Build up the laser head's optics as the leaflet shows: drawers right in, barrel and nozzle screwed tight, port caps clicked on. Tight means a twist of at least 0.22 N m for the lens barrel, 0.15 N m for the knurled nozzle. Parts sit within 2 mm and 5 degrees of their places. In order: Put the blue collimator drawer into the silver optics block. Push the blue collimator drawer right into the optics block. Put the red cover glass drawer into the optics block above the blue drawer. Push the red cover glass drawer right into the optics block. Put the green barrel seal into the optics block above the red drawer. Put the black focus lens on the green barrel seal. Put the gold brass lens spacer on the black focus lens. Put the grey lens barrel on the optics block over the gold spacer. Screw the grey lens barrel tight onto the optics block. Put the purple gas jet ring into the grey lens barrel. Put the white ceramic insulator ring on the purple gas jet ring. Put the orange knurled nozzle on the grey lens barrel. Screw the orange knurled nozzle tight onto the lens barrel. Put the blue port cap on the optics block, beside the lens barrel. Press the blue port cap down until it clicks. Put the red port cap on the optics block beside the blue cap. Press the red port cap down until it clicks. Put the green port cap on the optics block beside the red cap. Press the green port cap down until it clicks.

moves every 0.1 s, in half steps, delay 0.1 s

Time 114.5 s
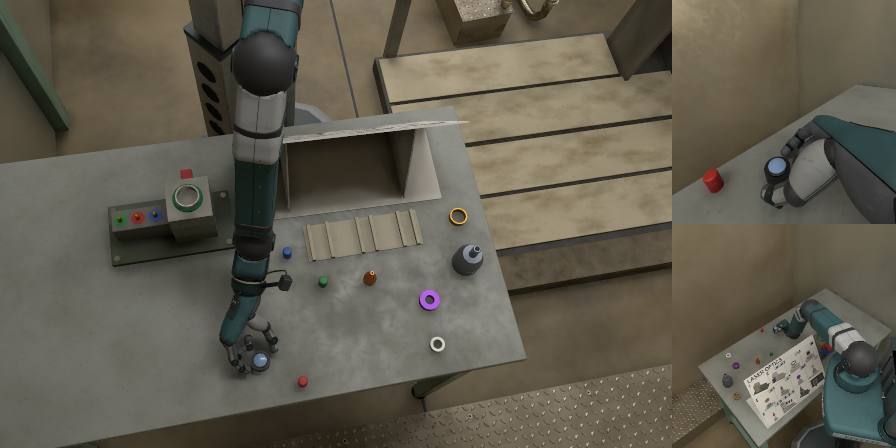C568 R485816300545571445423500437035t515512625i515581625m506543574e487703390

hold
hold
R500500500t500506500i500490501
hold
Ri500495500
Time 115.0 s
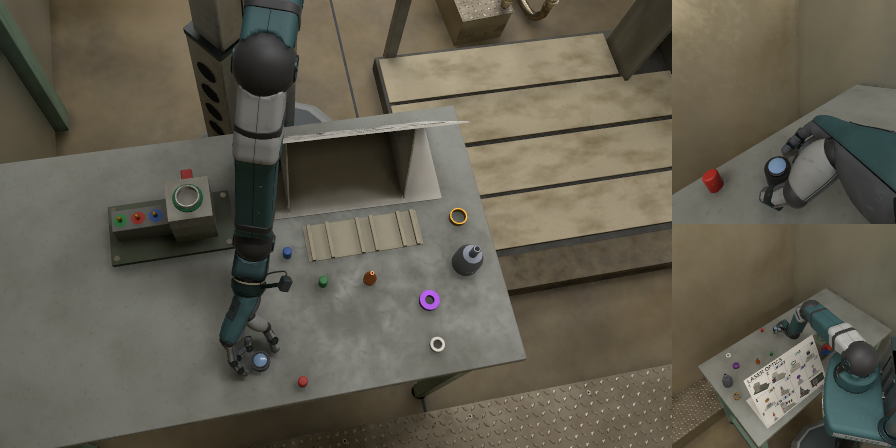C568 R485816300545571445423500437032t515514625i515577626m506543574e487703390

Rt500504500i500497500
Rt500504500
Rt500504500i500498500
Rt500501499i500497499
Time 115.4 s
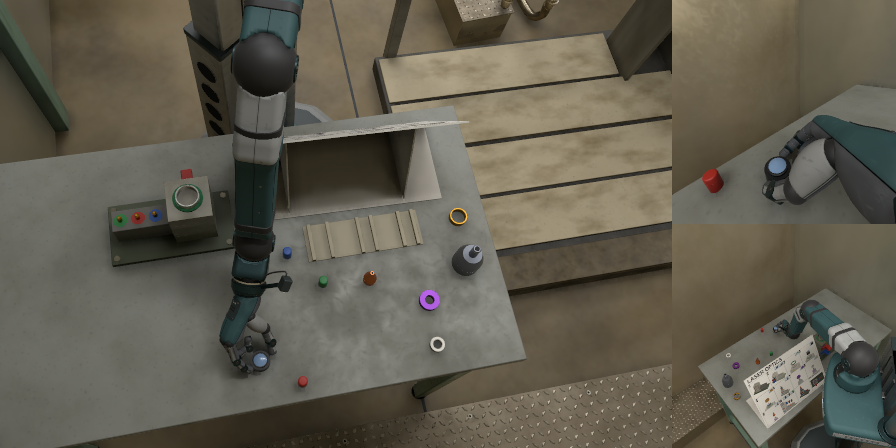C568 R485816300545571445423500437023t515520625i515572626m506543574e487703390

Rt500506499i500493499m500500499
Rt500502500i499500500m500500501
Rt500503500i500497500m499500500
Rt501507499i501493498m500500498
Ri501492498m500500497
Rt500505499i500495499m500500497
Rm500500497
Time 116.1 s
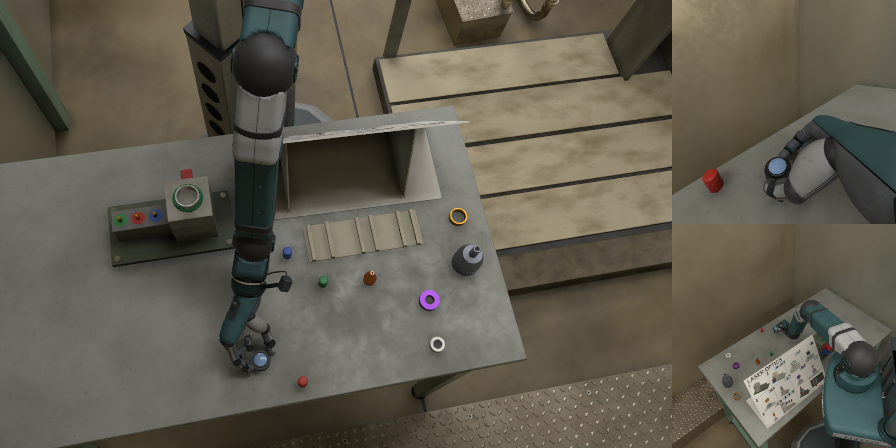C568 R485816300545571445423500437020t515521624i515570625m506543571e487703390

Rt500504500m500500497
R500490500t500507499i501492499m500500497
R498472502t501512498i502488498m500500497
R497450505t501514497i502487497m500500497
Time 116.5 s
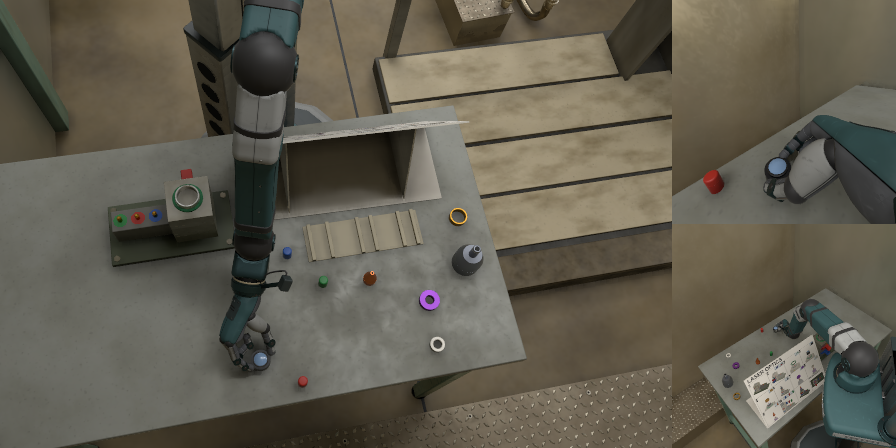C568 R485812301545571445423500437020t515522624i515569625m506543567e487700389

R493428507500502500500t501515497i502486497m500500497
R485410515m500500497
R477396527500504500500m500501498
R469390541500506500500m500501498
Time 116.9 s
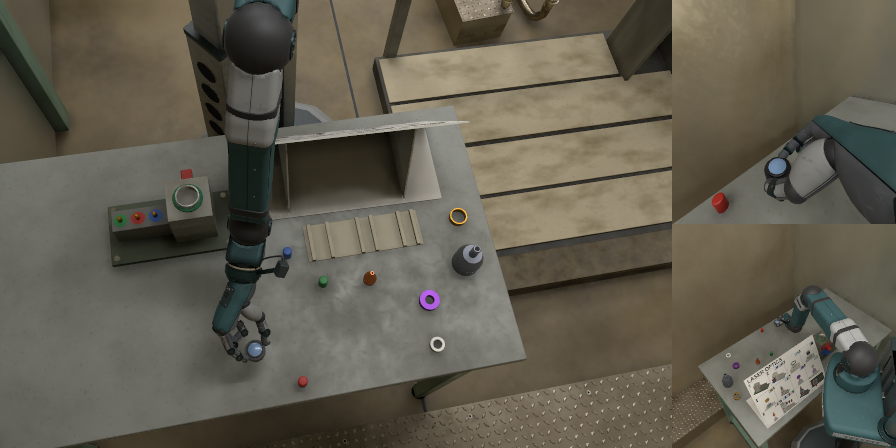C568 R481794304543571444421500438019t515522624i516569626m506544564e485679388

R462392553500508500500
R453404562500510500500
R450416573502512500500
R444432587502514500500
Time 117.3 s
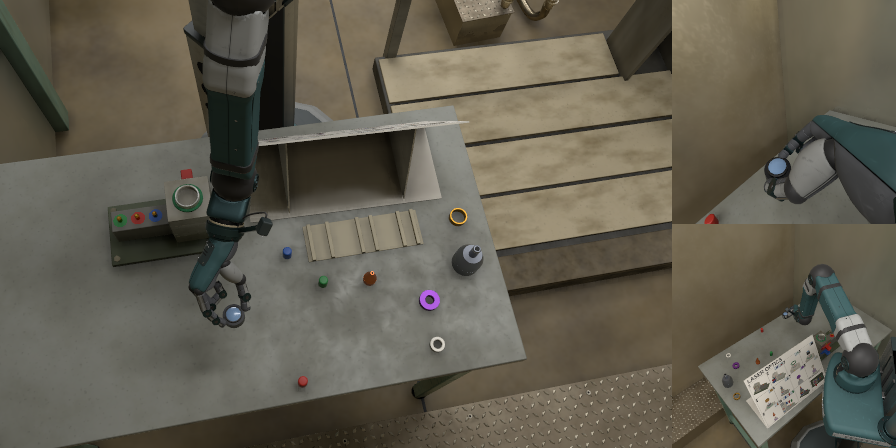C568 R471773318539571441417500445020t515522624i516569626m506544563e480655394

R442448597500516500500
R444464605500518500500
R447478611500518500500
R452488614500518500500
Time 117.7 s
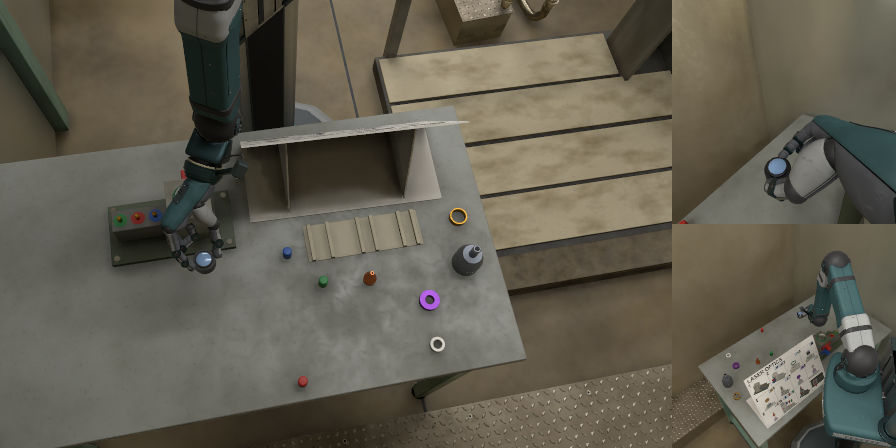C568 R458764341531571436410500456020t515522624i516569626m506544563e472643402

R457496619500520500500
R465506617500520500500
R471518610500518500500
R481534586502514500500
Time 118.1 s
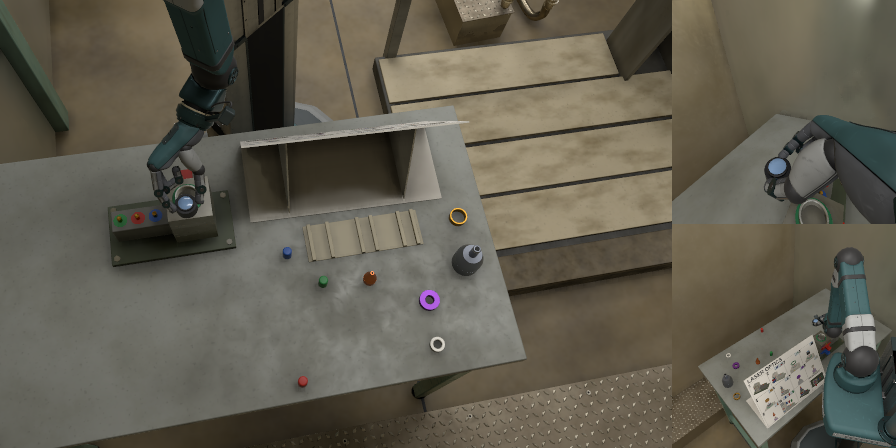C568 R450766368521571432405500470020t515522624i516569626m506544563e463642407

R488550553502510500500
R493554528500506500500
R496544513
R499526504
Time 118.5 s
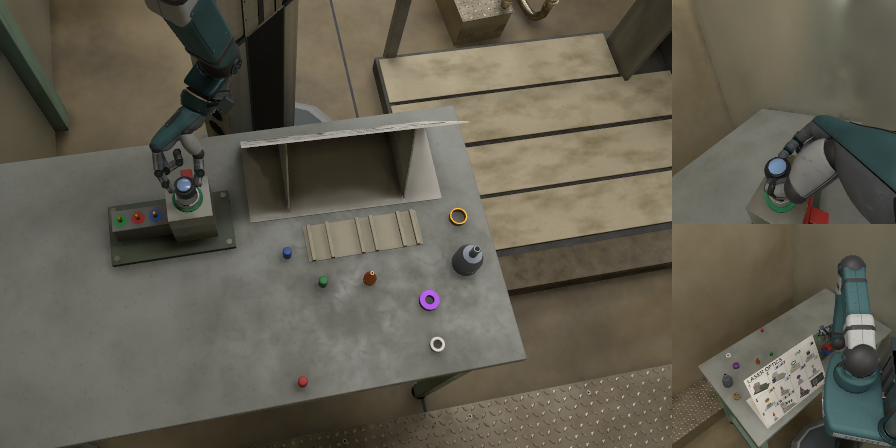C568 R449775373519571432404500473020t515522624i516569626m506544563e457654404

R498510502t502514497m500501500
R500504502
hold
hold
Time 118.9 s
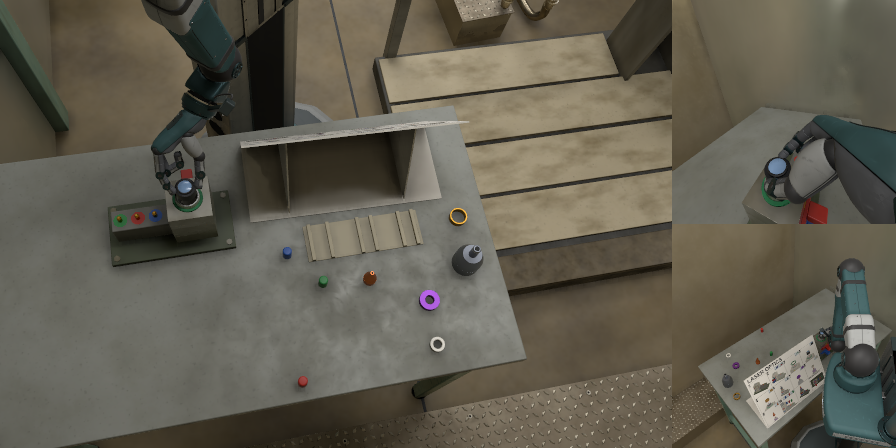C568 R449777373519571432404500473020t515522624i516569626m506545563e456656403

hold
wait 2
R500502498
R500506498
R500508498
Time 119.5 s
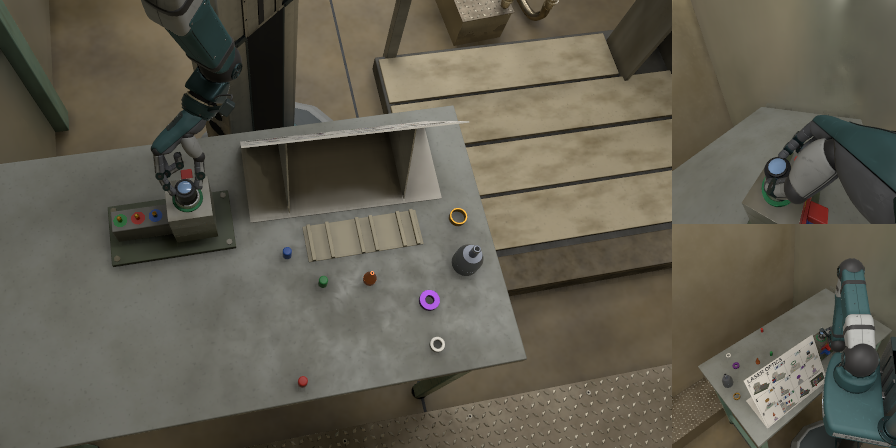C568 R449778373519571432404500473020t515522624i516569626m506545563e456656403

R500506498
R500506500
R500508500
R500510500
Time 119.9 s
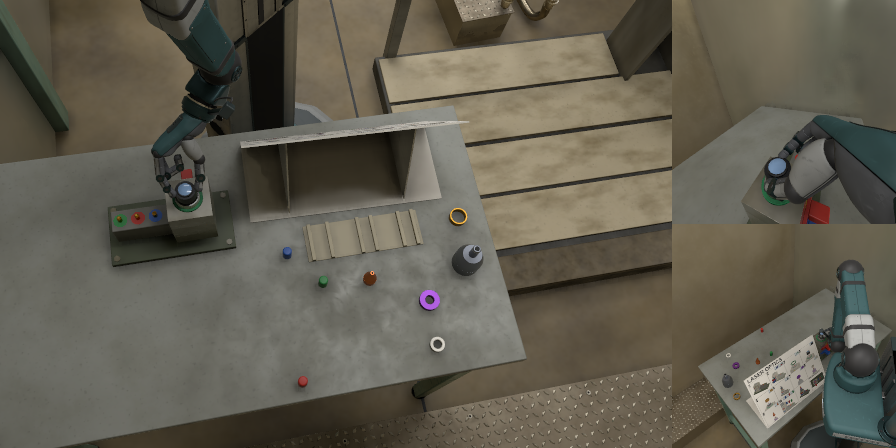C568 R449779373519571432404500473020t515522624i516569626m506545563e456658403

R500510500
R500510500
R500510500
R500510500
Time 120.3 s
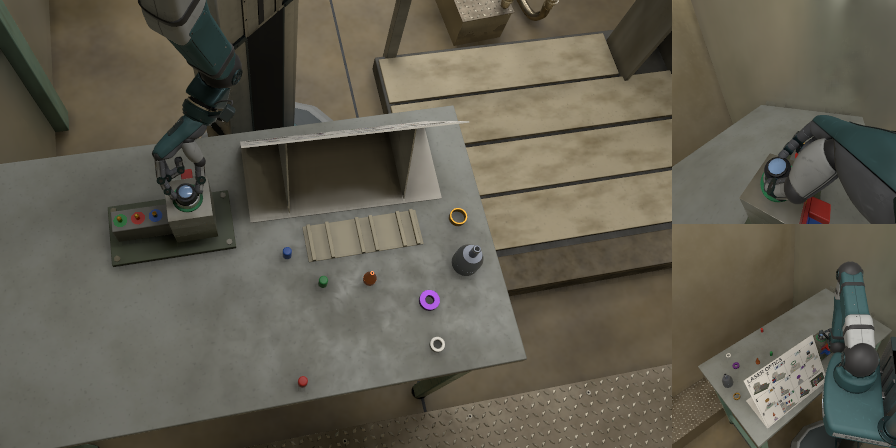C568 R449782373519571432404500473020t515522624i516569626m506545563e456661402

R500508500
hold
hold
hold
R500500500t501507499i500493499
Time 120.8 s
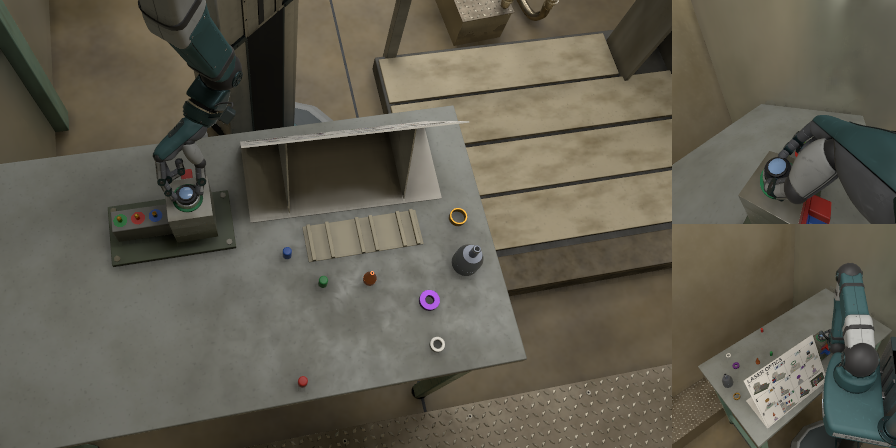C568 R449783373519571432404500473020t515522624i516569626m506545563e455662402

Rt499500500i500499500
Rt500498500i500502500
Rt500496500i501504500
Rt501490500i501511500m500499503
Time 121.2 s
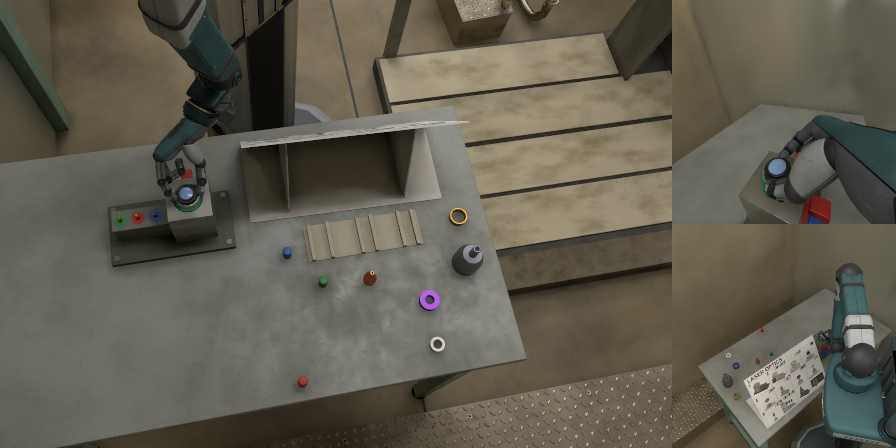C568 R448783373519571432404500473024t515519624i515571626m506545563e455662402

Rm500499506
Rt500496500i499506499
Rm500500506
R502492500m500500505
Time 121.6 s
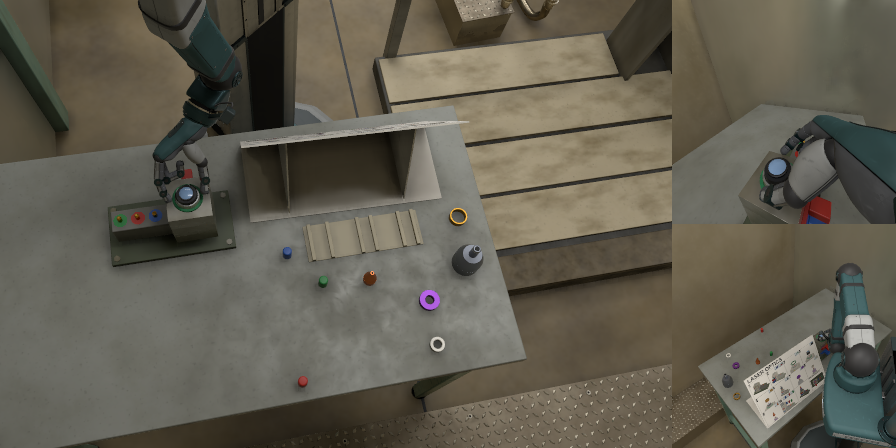C568 R448783373519571432404500473035t515512624i515580625m506544569e455662402

R505476497502500498500t500501500m500499505
R516460489504500491500
R534448477506500480500
R558444462511500471500
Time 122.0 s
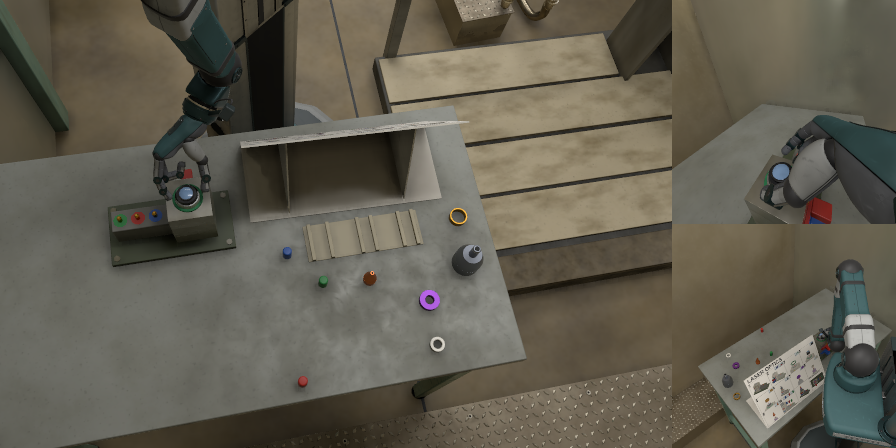C568 R452775370525571434404508473034t515513624i515580625m506543574e460650404

R582448451517500462500
R600456447524502458500
R608464450529502460500
R615470454533504463500
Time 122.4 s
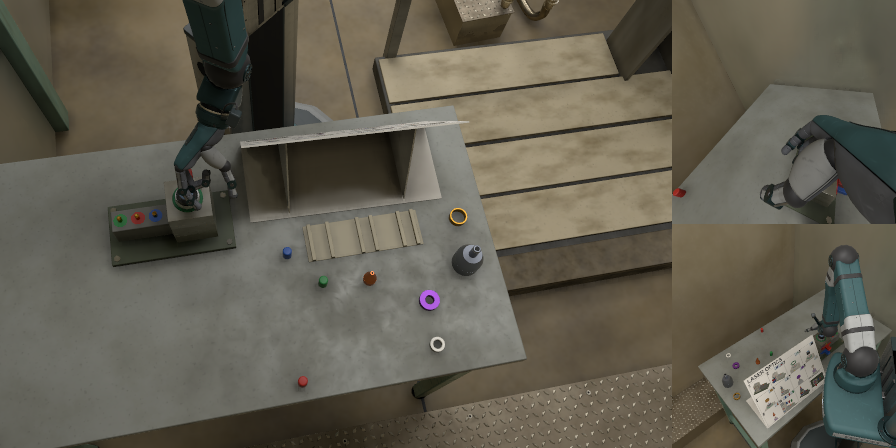C568 R473765360545570444411540478034t515513624i515580625m506543574e478632408

R623478461536508466500
R626484466537508472500
R629488474540510478500
R631492482542510483500
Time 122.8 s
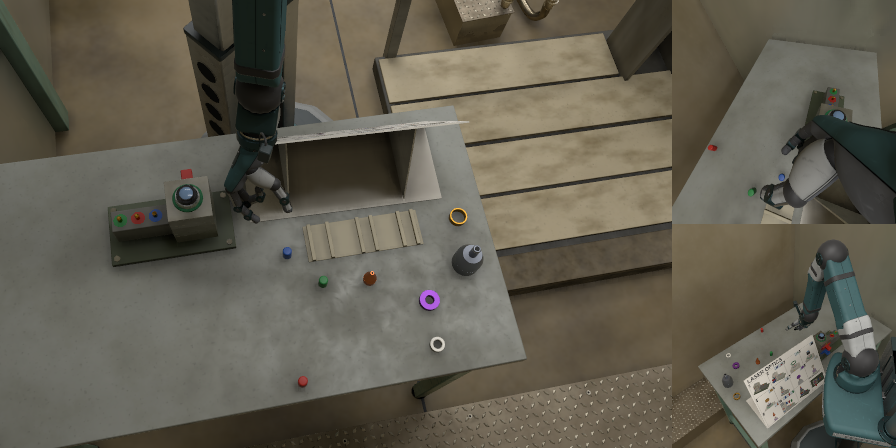C568 R499761353557572460421562499034t515513624i515580625m506543574e495625411

R632494488541510490500
R634498495540512496500
R633502504541512502500
R633504512538510509500
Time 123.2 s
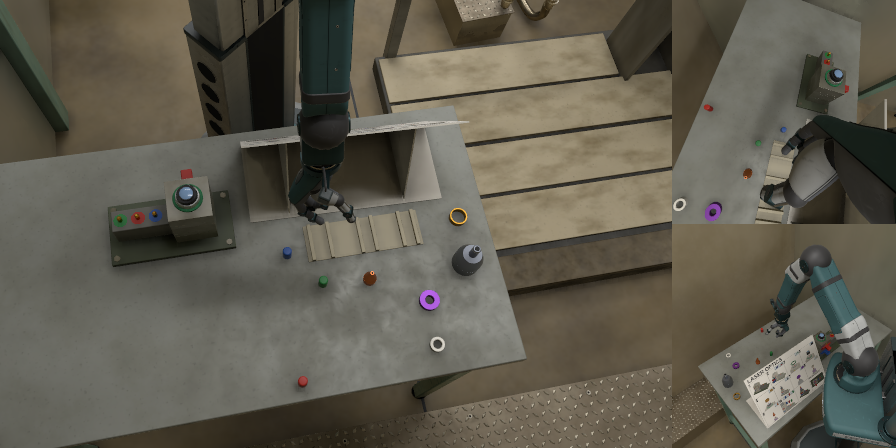C568 R528761353557579478425561525034t515513624i515580625m506543574e511628409

R630508519537510513500
R626512526534510518500
R622514530531510522500
R620520537530510527500
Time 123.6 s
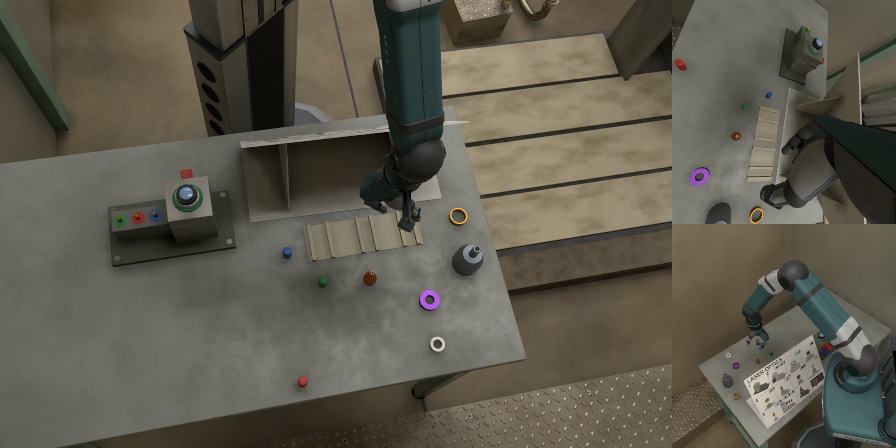C568 R552763359547588494422545544034t515513624i515580625m506543574e530639407

R617526544527508531500
R607530546521506533500
R595536546517504531500
R578540541511502526500
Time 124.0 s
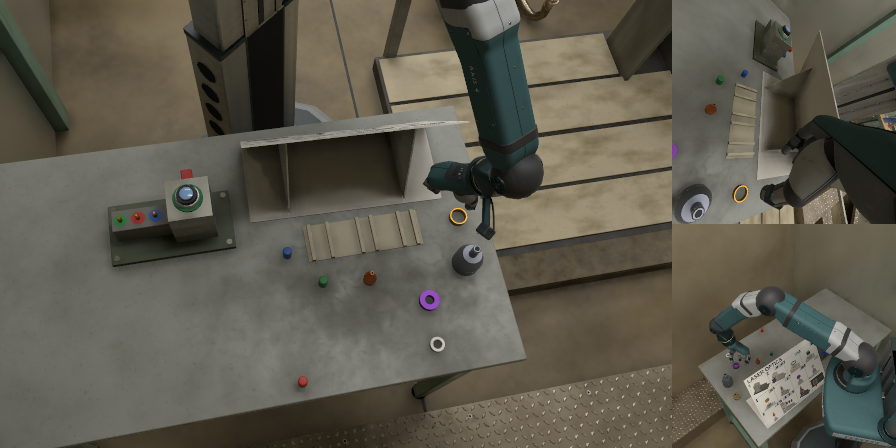C568 R577768369524597508418516554034t515513624i515580625m506543574e549660409

R560542533506502521500
R539540523503502516500
R519534513502500508500
R505524505
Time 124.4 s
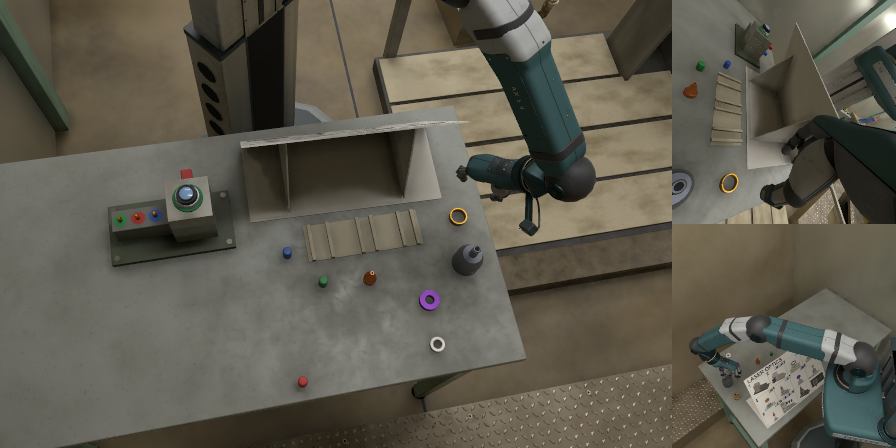C568 R589776377509599513417501556034t515513624i515580625m506543574e557677411

R500510498500500500500
hold
hold
hold
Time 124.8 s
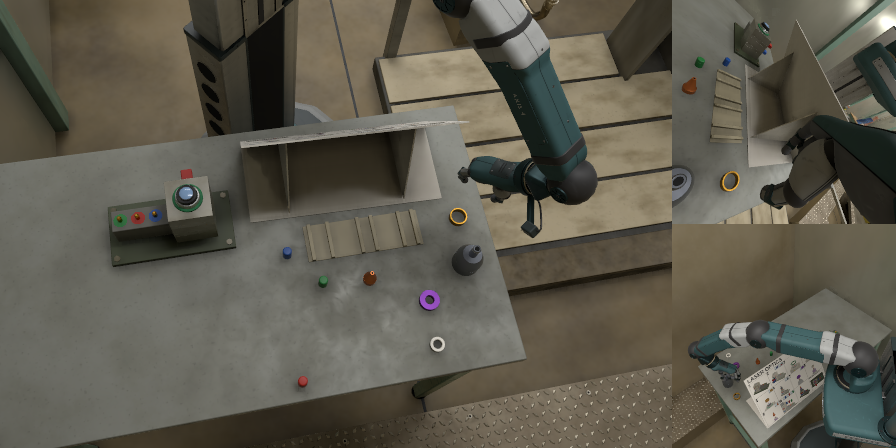C568 R589778377509599513417500556034t515513624i515580625m506543574e558679411

R500504500
R500516500e500516500
R500532500e498530500
R500544500e500542500
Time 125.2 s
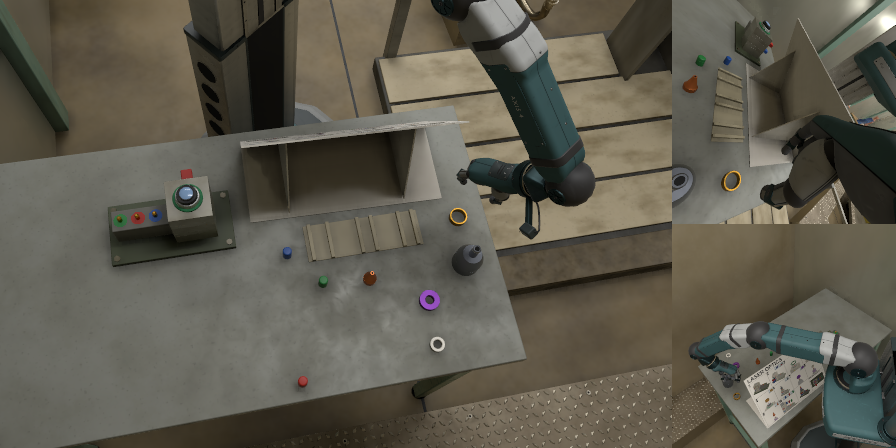C568 R589784377509599513417500556034t515513624i515580625m506543574e558682411

R500550500e500550500
R500548500e500550500
R500544500e500546500
R500544500e500544500
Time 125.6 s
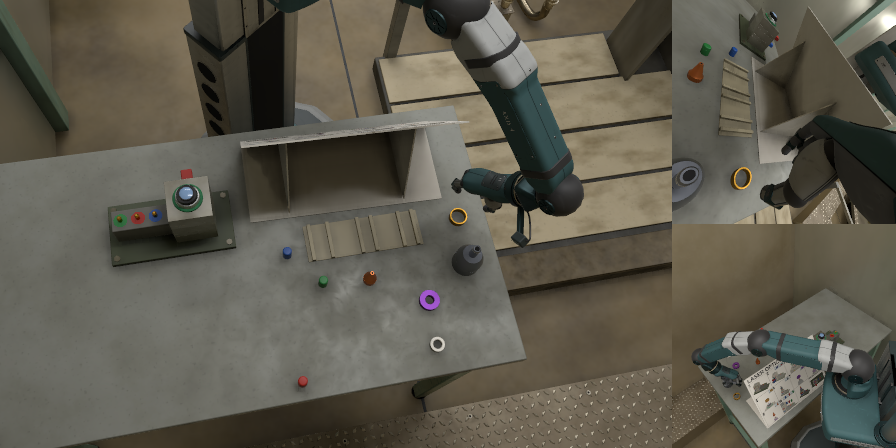C568 R589793377509599513417500556034t515513624i515580625m506543574e558693411

R500544500e500544500
R500544500e500544500
R500536500e500538500
R500522500e500524500
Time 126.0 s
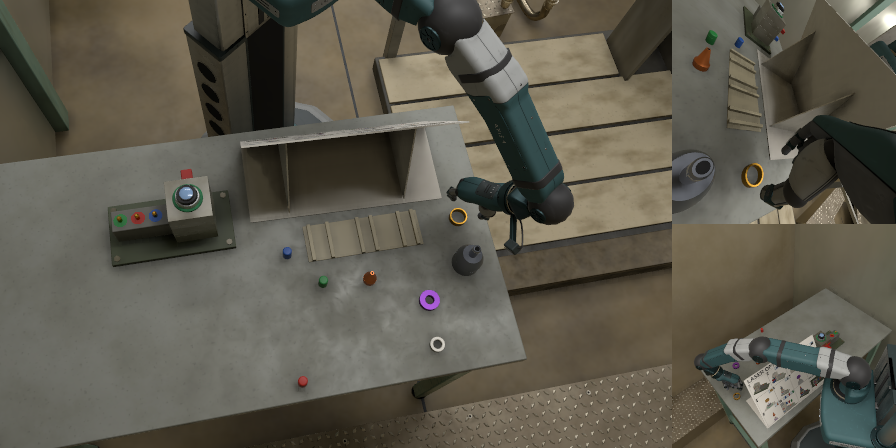C568 R589803377509599513417500556034t515513624i515580625m506543574e558703411

R500508500
hold
hold
hold
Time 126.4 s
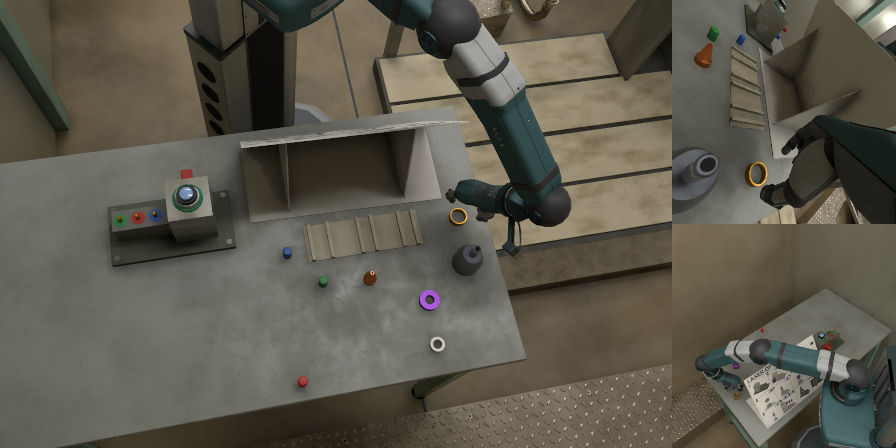C568 R589803377509599513417500556034t515513624i515580625m506543574e558704411

hold
R496516501t500498500i500502500
R494536501
R496552503
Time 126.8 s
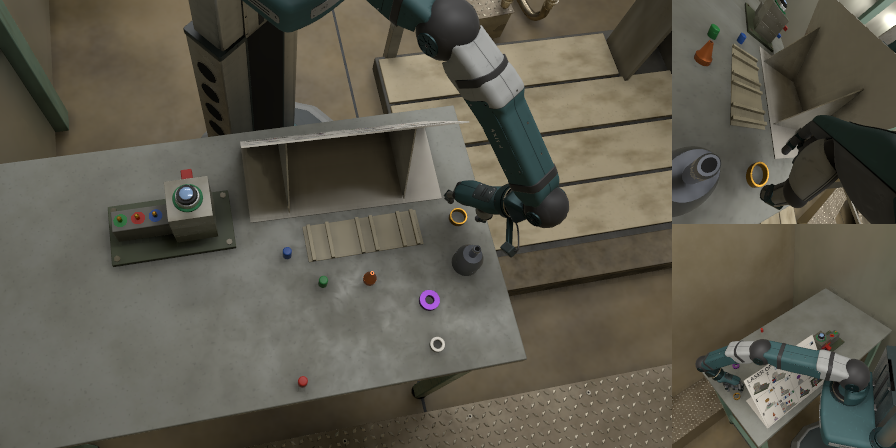C568 R588807377509599513417500556035t515512624i515582625m506543574e558706411

R499558504
R501548506
R501532504
R500516502
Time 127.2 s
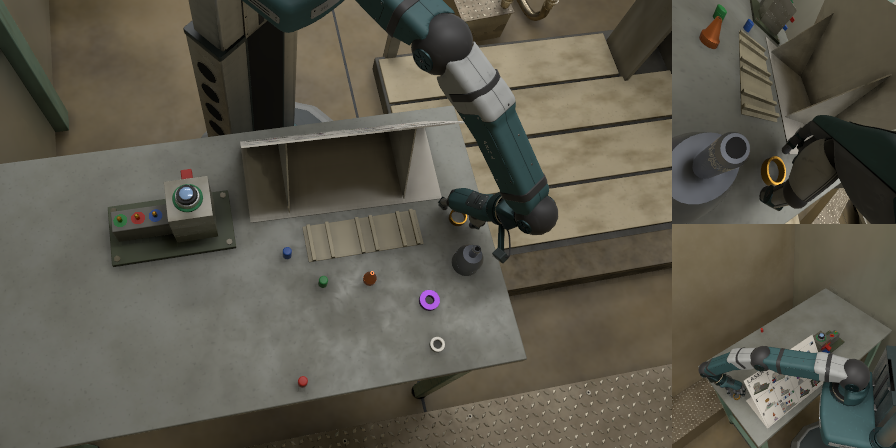C568 R588817378509599513417500556036t515512624i515582625m506543574e558716412

R500506500
R500502500
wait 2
Rt500511500i500489500
Rt501506500i501494500m500500499
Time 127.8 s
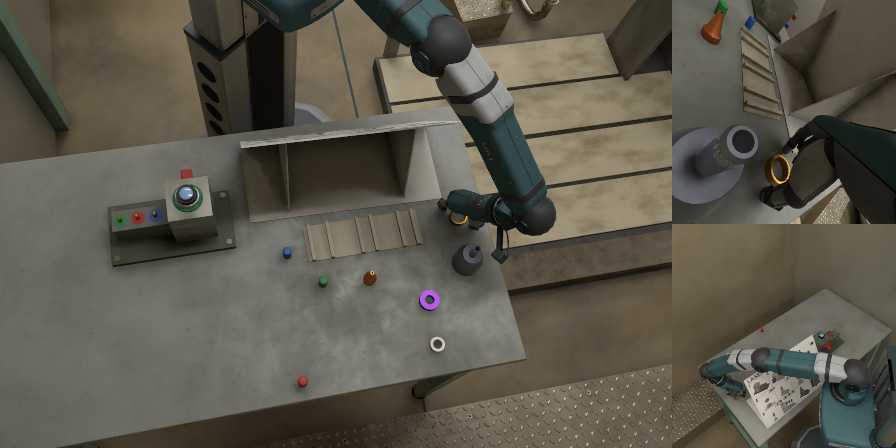C568 R588818378509599513417500556034t515513624i515580625m506543574e558717412

Rt501511499i501489499m500500497
Rt501515497i502486498
Rm500500497
Rt501513498i501489498m500500497
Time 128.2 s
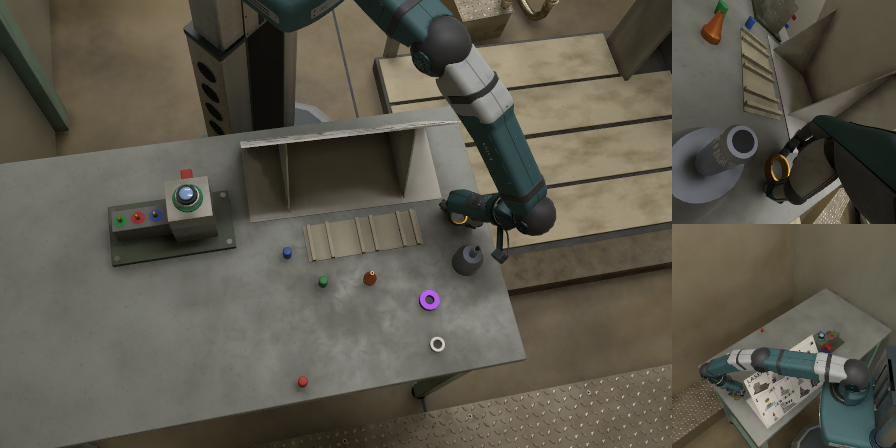C568 R588818378509599513417500556019t515523624i516570625m506543571e558717412

Ri501488498m500500497
Rt501513498m500500497
Rt501512498m500500497
Rt501509498i501491498m500500497
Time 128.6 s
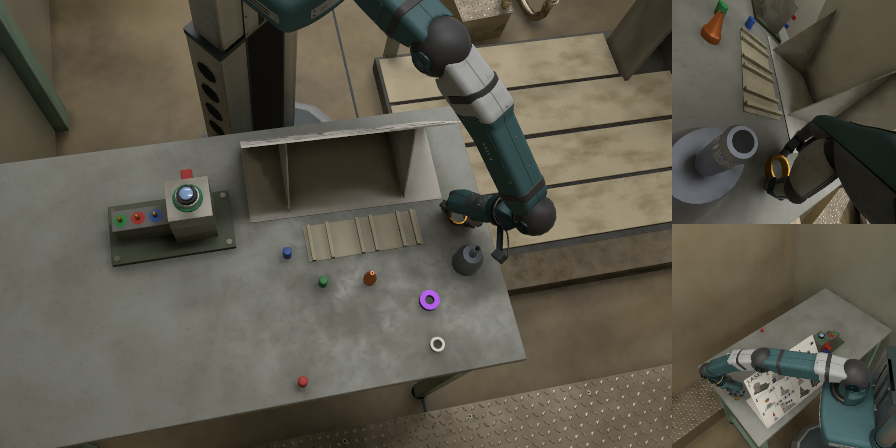C568 R588818378509599513417500556019t515523624i516570625m506543568e558717412

Rt500506499i500494499m500500497
R500498500t500503499i500497499m500501498
R500486500t500502500i500498500m500501500e500486500
R500470500t500502500i500499500m500500502e500470498
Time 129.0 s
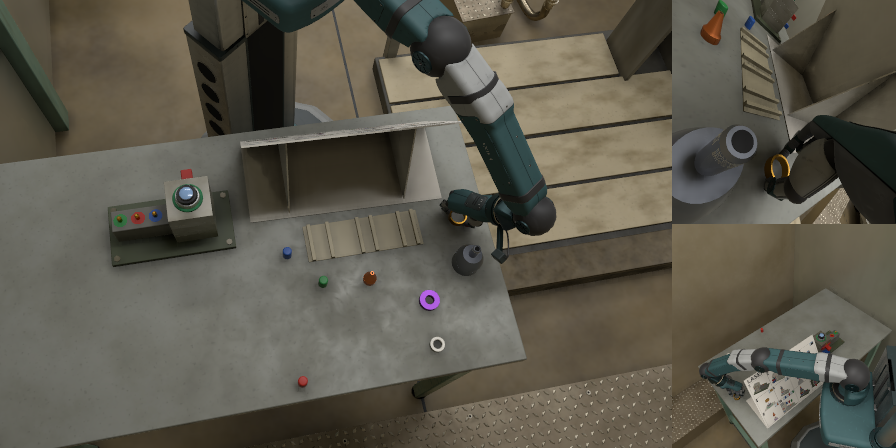C568 R589817378509599513417500556020t515522624i515571625m506544564e558715412

R500456500t500503500i500497500m500500503e500456500
R500446500t500504499e500446500
R500448500e500448500
R500452500m500500501e500454500
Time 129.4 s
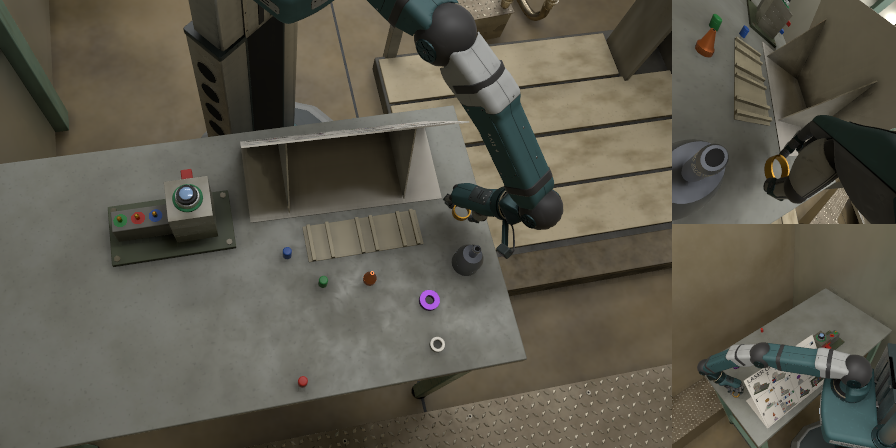C568 R589807378509599513417500556020t515522624i515571625m506544567e558704412

R500456500t500502500m500500502e500458500
R500456500i500497499e500456500
R498458500t499502500m500500502e500458500
R500462500i500498500e500466500
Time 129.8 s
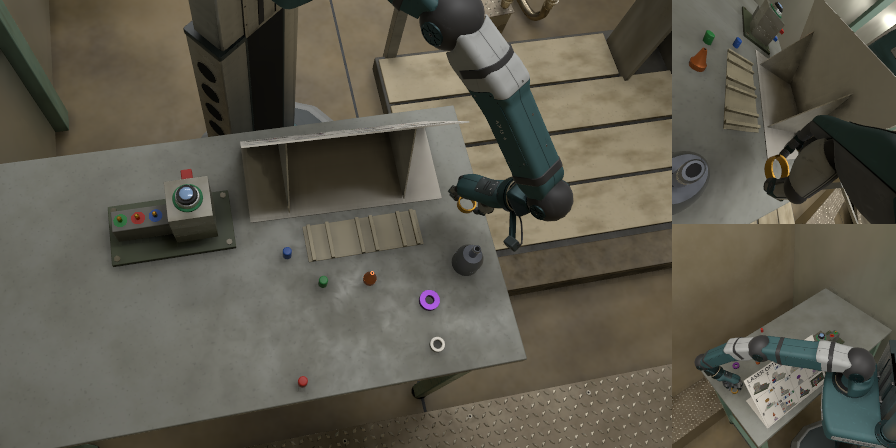C568 R589796378509599513417500556021t515522624i515571625m506544569e558694412

R500476500i501497500m500500502e498480500
Rt500505499i501495499m500500501
Rt501503499i501496499m500500499
Rt500503500i500497500m500500499
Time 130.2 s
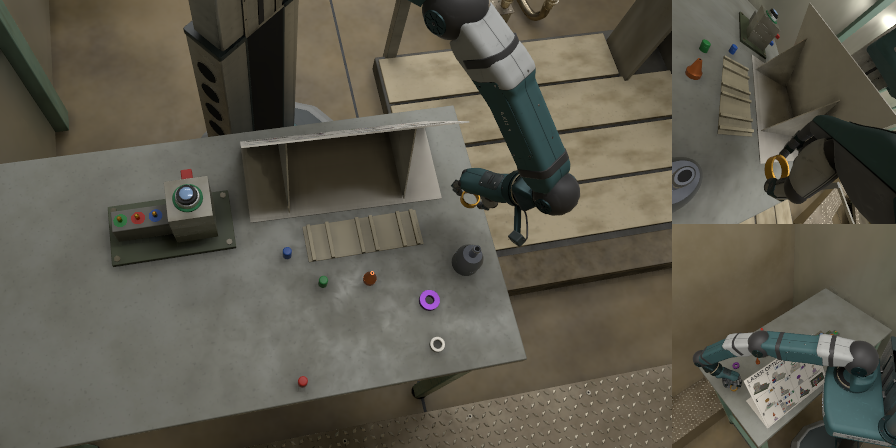C568 R588793378509599513417500556020t515522624i515571625m506544570e558692412

Ri500497500
Rt500506499i500494499m500500499
R498494498t501509498i501491498m500500498
R493480495501498496500t501513497i501487497m500500497
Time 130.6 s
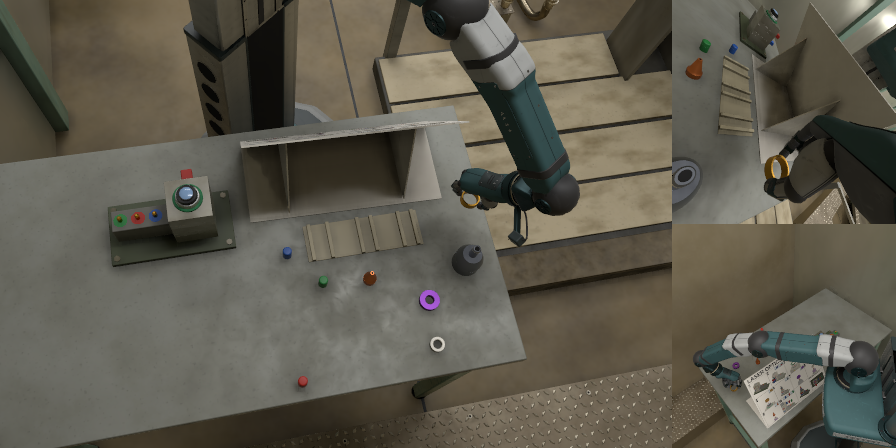C568 R588793378509599513417500556020t515523624i515571625m506544569e558691412

R481466487502494491500t501513497i502487497m500500497
R455460470502490479500t501513497m500500497
R428462455502484469500i502487497m500500497
R403470444500478461500m500501498
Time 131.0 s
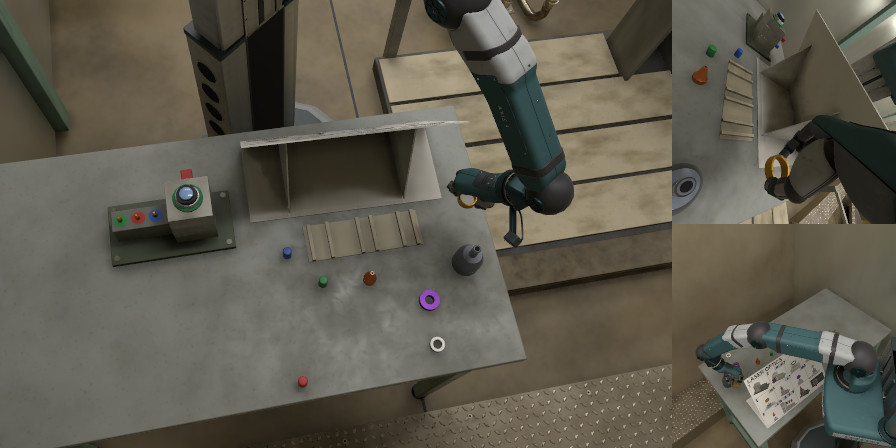C568 R582786373519597515414509551019t515523624i516570625m506544565e551673406

R386478439495472456500
R379482445491468457500
R378486453486464460500
R380488459481462465500
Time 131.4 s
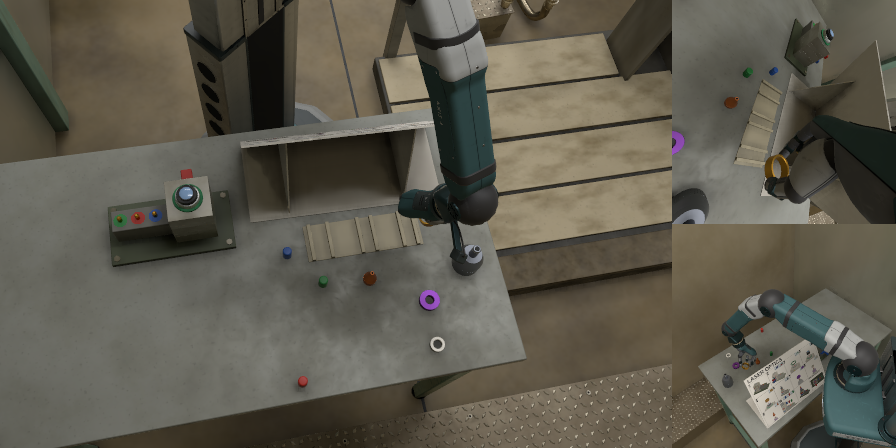C568 R553781359548586519414543526019t515523624i516570625m506545564e530655398

R379488465476460470500
R376488472472458475500
R376488480470456482500
R375486487467454488500
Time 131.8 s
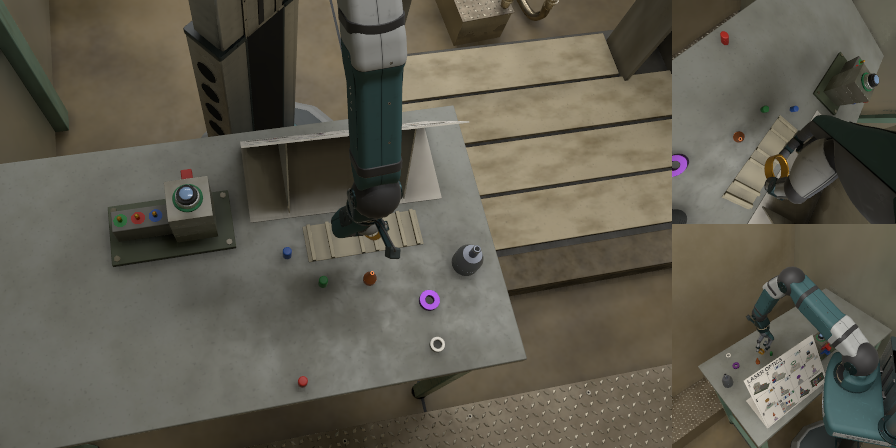C568 R525778353558579520421560489019t515523624i516570625m506545564e510645397

R374486493467452497500
R374484501468450502500
R373484509467450511500
R373484519467450517500
